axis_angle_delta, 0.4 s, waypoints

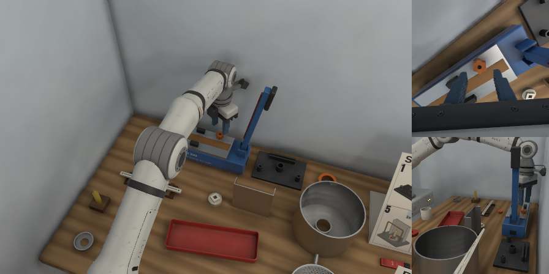R 772 -72 137, 0 0 -100, -55 -83 0, 42. Camera -16 -270 1062, 61 19 -77, 29 -96 -1

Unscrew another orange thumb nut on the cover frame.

position: 0.2 0.0 -4.5; rotation: -0.01 -0.07 -1.00 0.5
